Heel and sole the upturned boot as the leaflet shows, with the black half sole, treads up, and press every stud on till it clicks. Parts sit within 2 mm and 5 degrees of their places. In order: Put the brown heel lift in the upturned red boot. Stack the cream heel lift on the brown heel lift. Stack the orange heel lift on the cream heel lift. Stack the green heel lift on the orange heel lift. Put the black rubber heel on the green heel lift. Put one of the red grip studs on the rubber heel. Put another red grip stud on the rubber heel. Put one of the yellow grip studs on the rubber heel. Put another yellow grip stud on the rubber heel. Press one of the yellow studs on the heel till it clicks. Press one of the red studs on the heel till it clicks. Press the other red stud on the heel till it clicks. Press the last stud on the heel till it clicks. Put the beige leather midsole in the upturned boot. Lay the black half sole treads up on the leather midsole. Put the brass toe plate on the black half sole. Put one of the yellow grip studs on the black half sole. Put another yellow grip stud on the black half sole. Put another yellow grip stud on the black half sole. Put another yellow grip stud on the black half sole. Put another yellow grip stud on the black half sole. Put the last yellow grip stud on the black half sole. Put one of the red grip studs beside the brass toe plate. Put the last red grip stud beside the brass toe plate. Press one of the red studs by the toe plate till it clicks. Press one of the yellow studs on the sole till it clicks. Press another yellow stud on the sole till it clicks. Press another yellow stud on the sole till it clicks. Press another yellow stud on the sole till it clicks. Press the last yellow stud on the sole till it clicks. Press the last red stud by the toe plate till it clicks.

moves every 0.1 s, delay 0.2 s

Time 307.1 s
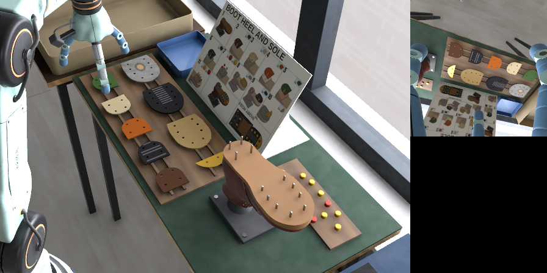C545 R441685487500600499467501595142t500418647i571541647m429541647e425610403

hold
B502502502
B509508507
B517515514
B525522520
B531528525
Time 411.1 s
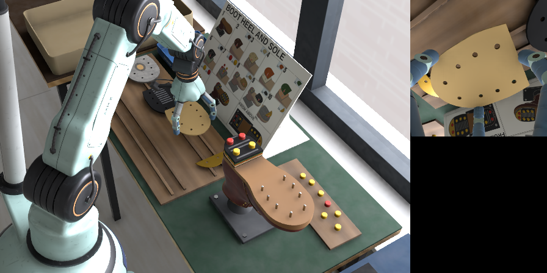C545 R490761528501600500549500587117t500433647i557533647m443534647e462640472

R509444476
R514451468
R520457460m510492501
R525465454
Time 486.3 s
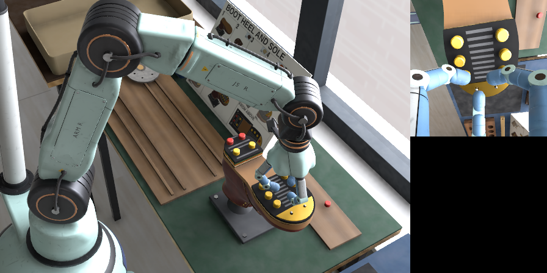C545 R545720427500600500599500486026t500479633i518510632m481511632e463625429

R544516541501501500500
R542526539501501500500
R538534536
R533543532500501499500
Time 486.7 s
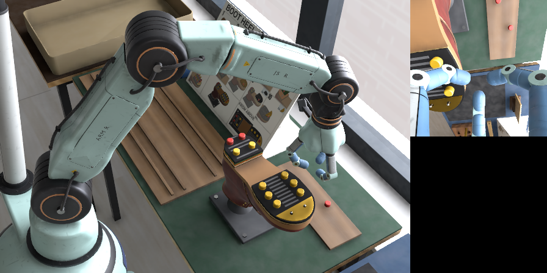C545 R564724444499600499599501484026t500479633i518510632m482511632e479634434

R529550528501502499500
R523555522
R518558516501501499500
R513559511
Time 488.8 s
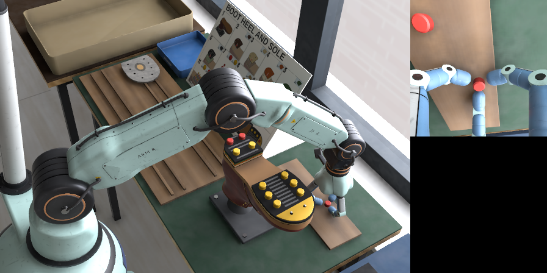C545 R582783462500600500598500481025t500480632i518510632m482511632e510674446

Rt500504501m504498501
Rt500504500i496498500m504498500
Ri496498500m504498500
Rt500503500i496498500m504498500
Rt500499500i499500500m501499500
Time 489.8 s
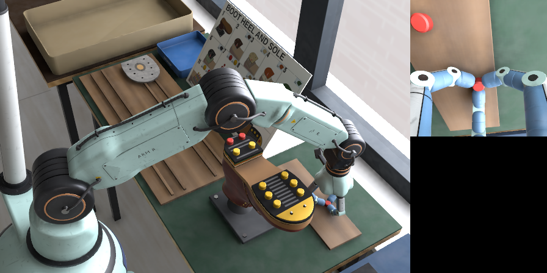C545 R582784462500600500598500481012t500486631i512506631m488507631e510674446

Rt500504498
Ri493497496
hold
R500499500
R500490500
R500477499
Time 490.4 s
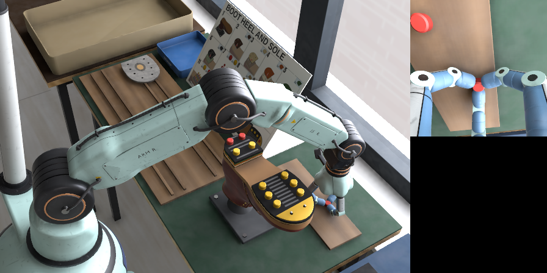C545 R582784462500600500598500481011t500486631i511506631m488507631e511674446

R499460498
R499447496
R497438492
R494437488
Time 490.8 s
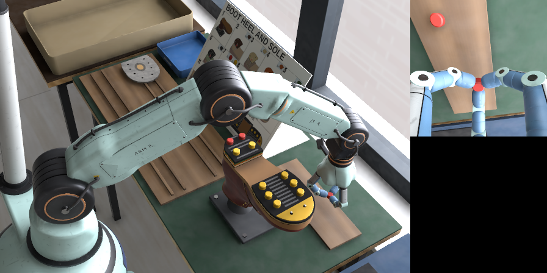C545 R582771462500600500598500481011t500486631i511506631m488507631e508668445

R490437482
R486439477
R480445470500500501500
R475450464
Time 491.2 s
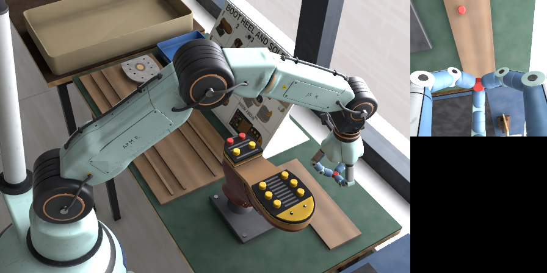C545 R579744455501600500598499481011t500486631i511506631m488507631e499653441

R470461457
R466471452
R465485452
R466497454i494496497
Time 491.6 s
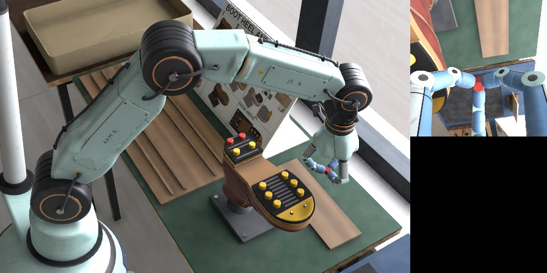C545 R568724439501600500598499481011t500486631i511506631m488507631e485638434

R474506465
R484511478
R493509490
hold
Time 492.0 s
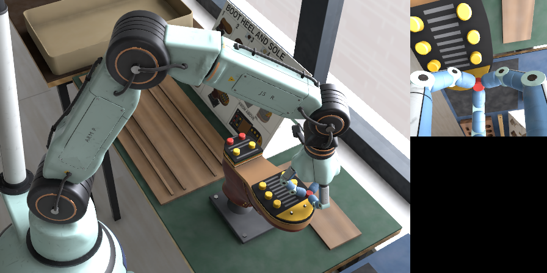C545 R555723422501600501598500481011t500486631i512506631m488507631e474630428

hold
R500500500
hold
R500502500
R501504500
R501505500
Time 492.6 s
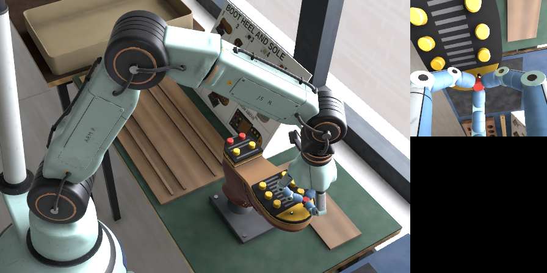C545 R554725420500600500598500481011t500486631i512506632m488507631e473629427

R500506500
R499507500
R500506500
hold
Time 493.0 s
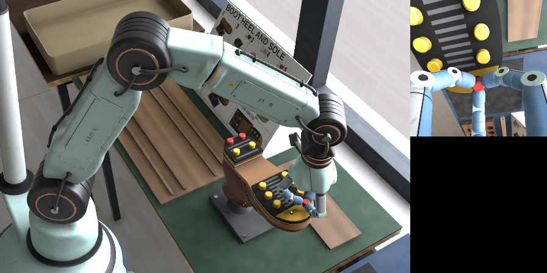C545 R554727420500600500598500481011t500486631i512506632m488507631e474630427

R500501500
hold
hold
Rt500502499i496498498m503498498
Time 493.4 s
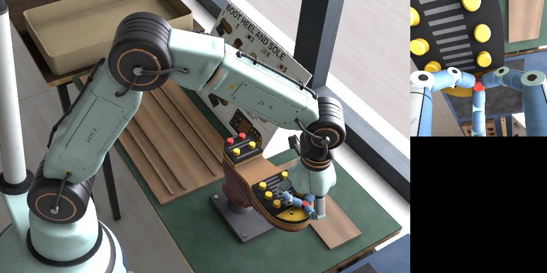C545 R554728420500600500598500481011t500486631i512506632m488507631e475630427

Rt500500501i499500500m501500500
Rt500498500i502501500m498501500
Rt500496500i504502500m497502500
Rt500496500m496502500
Rt500497500
Ri503502500
hold
R500495500t500499500
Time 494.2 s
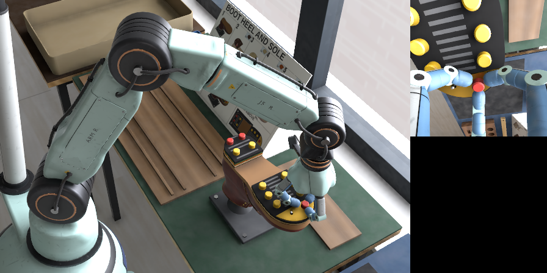C545 R554729420500600500598500481019t500482631i515508632m484509631e475630427

R500487501
R502481506m499501500
R504480515t500499501i501501501m499501501
R508485529t500499501m499501501
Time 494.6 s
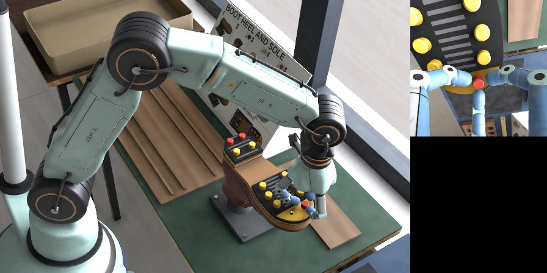C545 R554726421500600500598500481022t500481631i517509632m483509632e474630427

R511492545t500499501
R513502554
R513513556
R512524555t500499500
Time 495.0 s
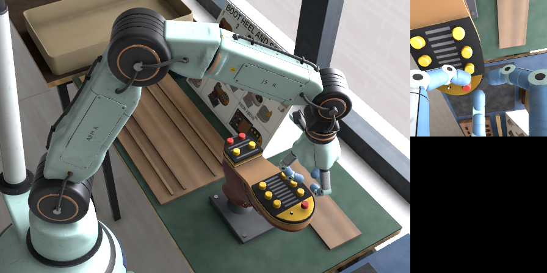C545 R557719433500600500598500481025t500480632i518510632m483510632e474630431

R510533550m499500500
R509541546
R507548540
R505553533
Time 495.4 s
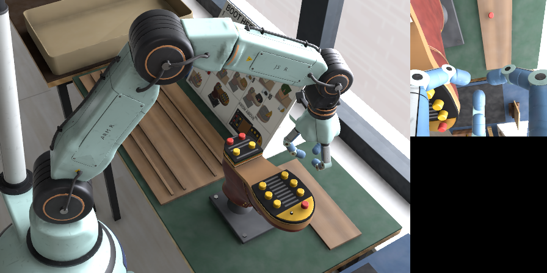C545 R562729456499600499598500481025t500479632i518510632m482510633e482637439

R502557526
R501557519
R500555513
R499547508
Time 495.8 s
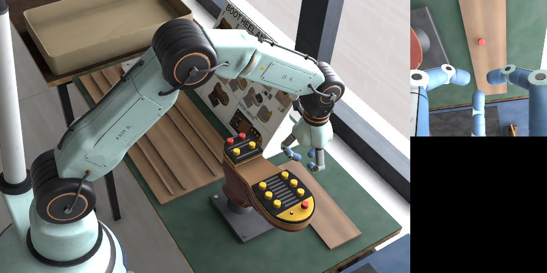C545 R564751471499600499598501481026t500479632i518510632m482510633e492647447

R498534503
R498521500
hold
hold
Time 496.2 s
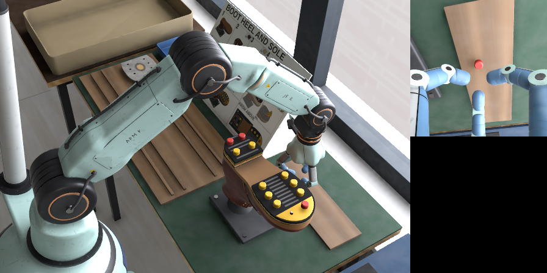C545 R564771475499600499598500481026t500479632i518510632m482510633e498657452

R500500500
hold
R501507500
R502518500
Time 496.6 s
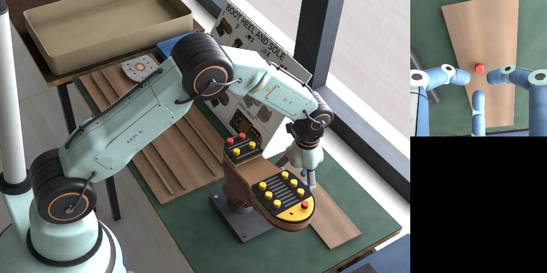C545 R564773475500600500598500481026t500479632i518510632m482510633e499657452

R502525500
R501525501
R499518500
R500508500
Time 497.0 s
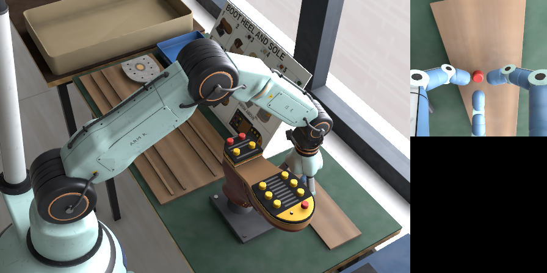C545 R564781475500600500598500481026t500479632i518510632m482510633e501661453

hold
Rt500500501i500501501
Rt500505501i496498501m504498501
hold
hold
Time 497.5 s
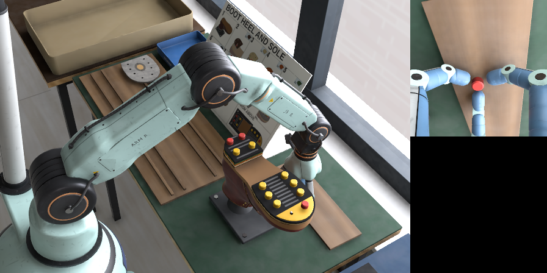C545 R564783475500600500598500481026t500479632i518510632m482510632e502664453

Rt500503500i496498500m504498500
Rt500503500i496498500m504498500
Rt500503500i496498500m504498500
Rt500499500i499500500m501500500
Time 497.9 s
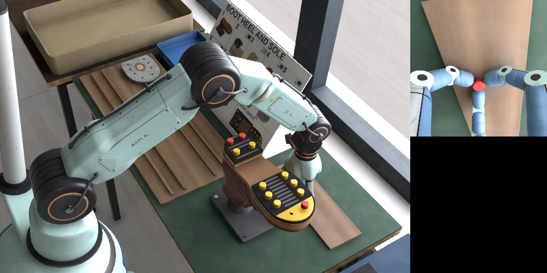C545 R565783475500600500598500481016t500484632i514508632m486508632e502664453

Rt500501499i497499498m503498498
Rt500504497i493497495m507497495
Rt500505497i492496495m508496495
hold
hold
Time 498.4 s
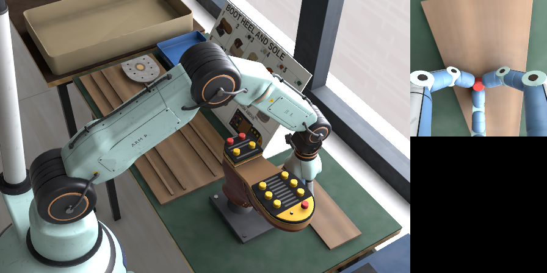C545 R565784475500600500598500481012t500485631i512507631m488507631e502664453

R499491500
R499477499500499500500
R499459498500498500500
R499447495500496500500
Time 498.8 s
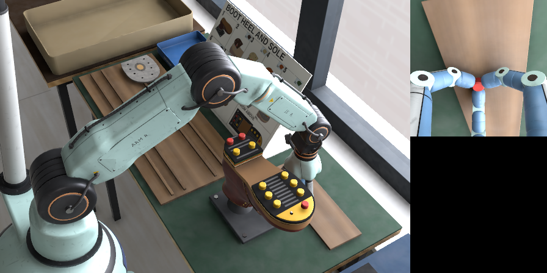C545 R564783475500600500598500481011t500486631i511506631m488507631e502663453

R497439491500493500500
R495438487500492500500
R494437481500491501500
R492439474500491501500
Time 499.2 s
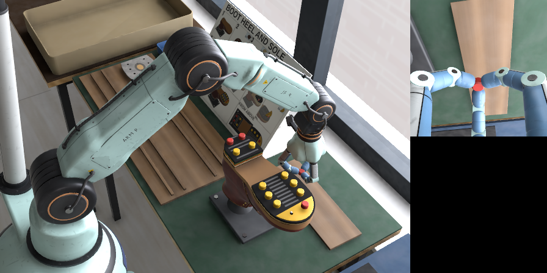C545 R564761473501600500599499487011t500486631i511506631m488507631e494651449

R490444466499491501500
R488449459499492501500
R486457452499492501500
R484464446499491500500
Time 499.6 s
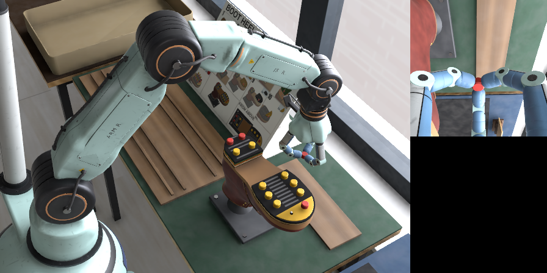C545 R560735462501600501600499500011t500486631i511506631m488507631e483638441

R482476441499491500500
R481486438499491501500
R482498440499492501500
R485509446499494501500
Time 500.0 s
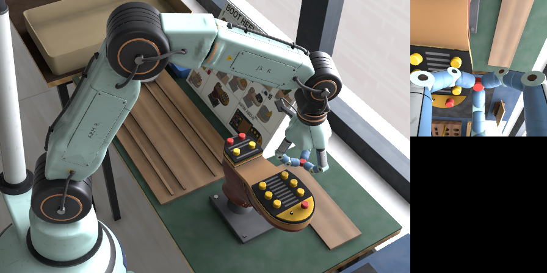C545 R554719440501600501599499513011t500486631i511506631m488507631e471628433

R489517463
R494518479499499500500
R498512491499499500500m507495496
hold
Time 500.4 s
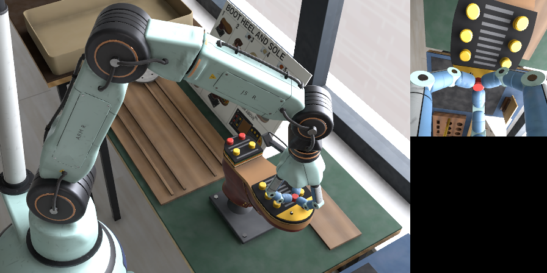C545 R547722418500600501598500522011t500486631i511506631m488507631e466626427

hold
hold
R499502500
R499504500
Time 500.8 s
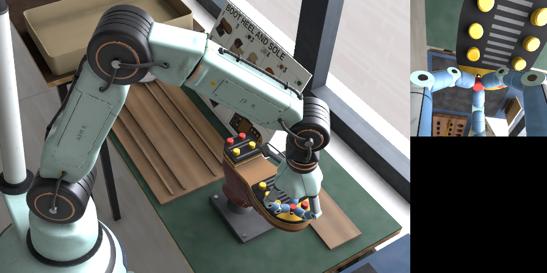C545 R546725416500600500597500522011t500486631i511506631m488506632e467626427

R499506500
R500507500
R500506500
R500505500
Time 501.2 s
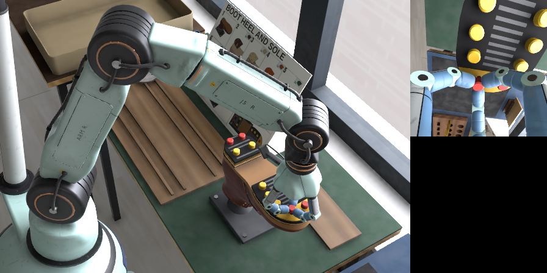C545 R546726416500600500597500522011t500486631i511506631m488506632e468626427

R500504500
hold
hold
Rt500503498i495497497m506497496
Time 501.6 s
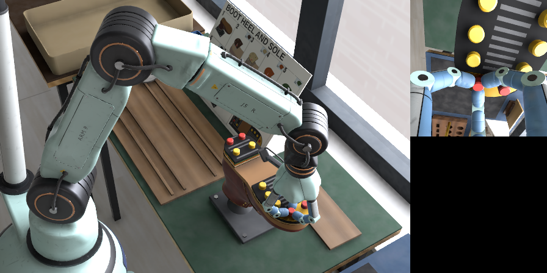C545 R546728416500600500597500522011t500486631i511506631m488506632e468627427

Rt500501500i498499499m502499499
Rt500499500i501501500m499500500
Rt500497500i503502500m497502500
Rt500495500i504502500m496502500
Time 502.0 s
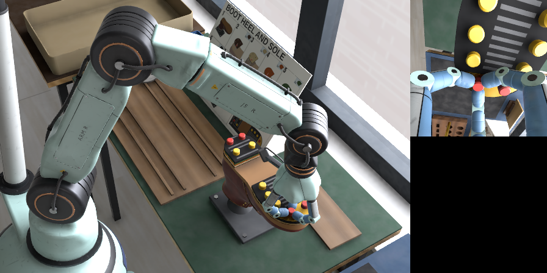C545 R546728416500600500597500522011t500485631i512506631m488506632e468627427

Rt500496500i503502500
Rt500498500i503502500m497502500
hold
R500499500
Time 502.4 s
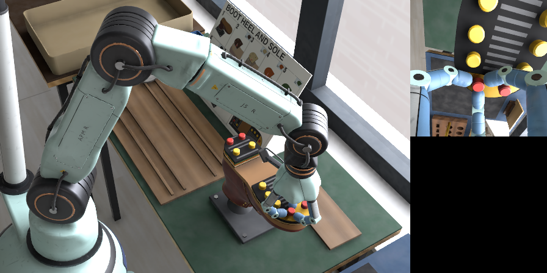C545 R546729416500600500597500522019t500481631i515508631m485508631e468627427

R500495500
R500492500t500500501i501501501m499501501
R500491500t500502500i498499499m502499499
R500492499t500502501i498500501m502500501
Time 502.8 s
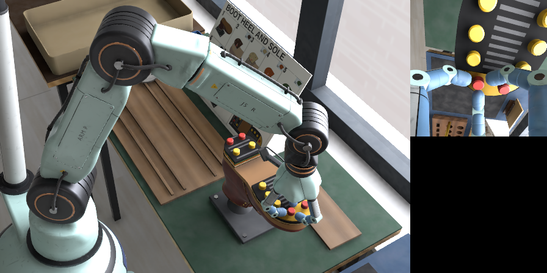C545 R546727416500600500597500522023t500481631i517509631m483509632e468627427

R500495499t500502499i497499499m503499499
R500498500t500499501i501501501m499501501
Rt500502499i497498498m503498498
Rt500504501i497498501m503498501
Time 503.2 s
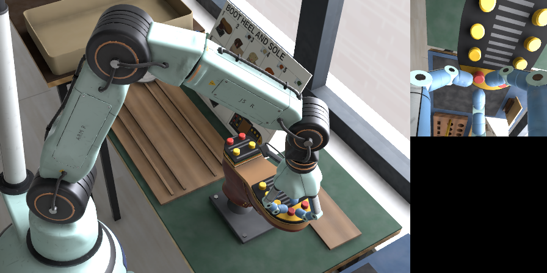C545 R546724416500600500597500522019t500483632i515509632m485509632e467626427

hold
Rt500504501i497498502m503498502
Rt500504500i496498500m504498500
Rt500504500i496497500m505498500
Rt500504500i495497500m505497500
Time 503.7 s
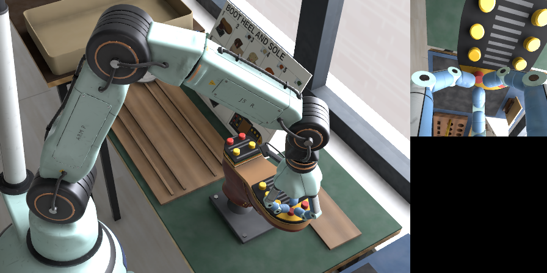C545 R546724416500600500597500522012t500486633i512507633m487507633e467626427

Rt500504500m504497500
Rt500505500i495498500m504497500
Rt500505500i496498500m504498500
R500503500t500502498i496498497m504498497
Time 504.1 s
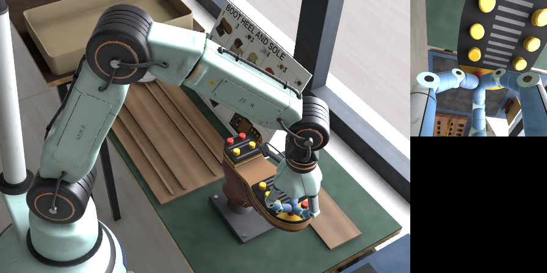C545 R546724416500600500597500522002t500491633i508504633m492504633e467626427

R500507500t500503497i495497496m505497496
R500511500t500503497m505497496
R499514500
R499514500t500505498i492495496m508496496
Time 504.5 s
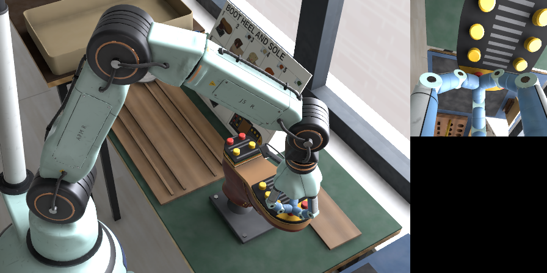C545 R546725416500600500597500522000t500493633i507504633m493504633e467626427

Rt500507497i489493494m512494494
Ri488493494m512494494
R499511500t500507497
R498505500
R497498501
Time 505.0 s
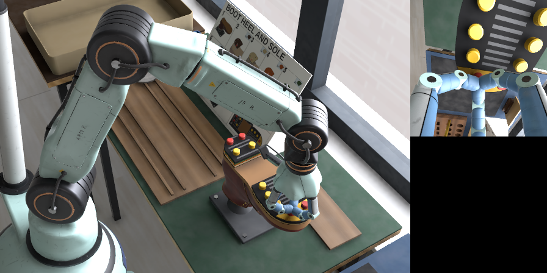C545 R546726416501600500597499522000t500494631i507504632m493503632e468626427

R489495507
R482495513t500507495i489493491m512494491
R483501513
R489509509
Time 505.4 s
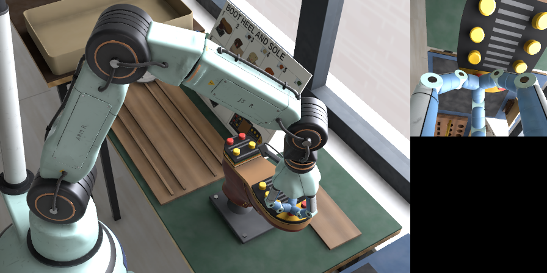C545 R544725417500600500597500522000t500494633i506504634m493503634e465626427

R495514505
R498514502i489494492
R498513501m511494493
R498513501
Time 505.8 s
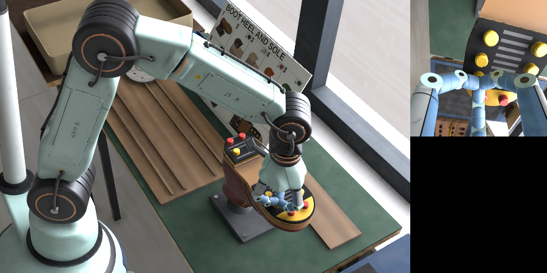C545 R539726421501600500597499522000t500494632i505504632m494503632e461624428

Ri490493494
hold
R498511501
R499504501
R498497502
R493493508
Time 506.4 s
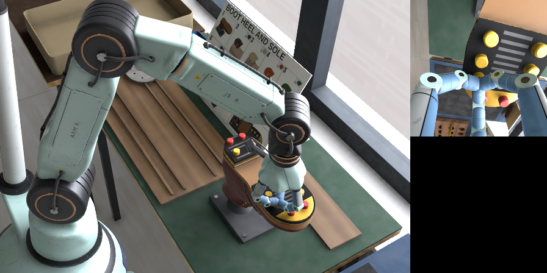C545 R539726421501600500597499522000t500494631i505504632m494504632e461624428

R489493513m511494492
R490501513
R494509510
R497513506
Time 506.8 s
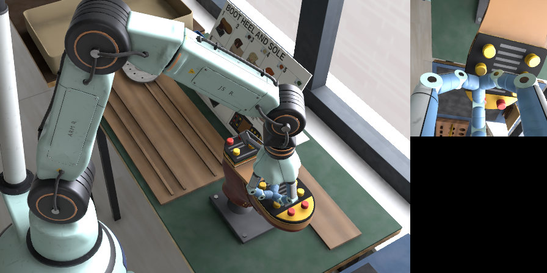C545 R536724425500600500597500522000t500494633i505504633m494503633e458623429

R498514502
R499514501
hold
hold
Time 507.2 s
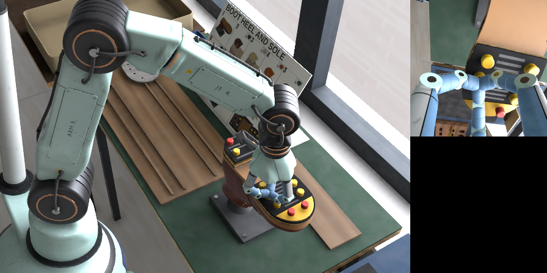C545 R535727427501600500597499522000t500494631i505504631m494503632e458623430

R499504501
R498497503
R496493510
R493493516
R494501515
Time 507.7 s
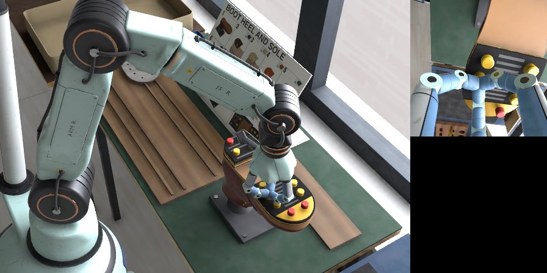C545 R535726427500600500597500522000t500494632i505504633m494503633e457623430

R496509511
R498513506
R499514502
R499513501
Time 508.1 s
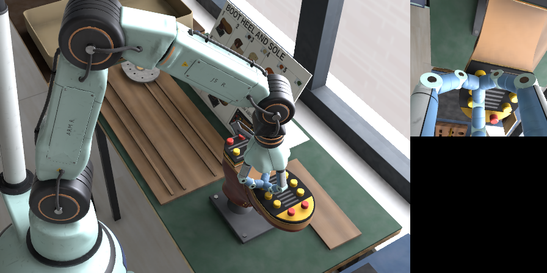C545 R532726433500600500597500522000t500494632i505504633m494503633e455622431

R499513501
hold
hold
R499505501
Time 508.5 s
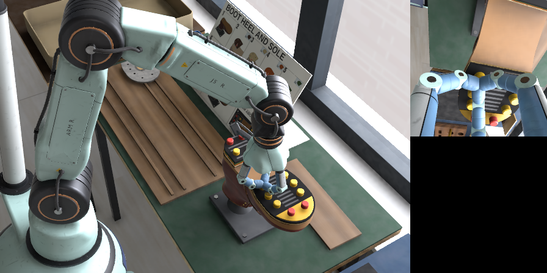C545 R532727433501600500597499522000t500494631i505504631m493503631e455622431

R500497502
R507494506
R515492510
R524495514
R529501516
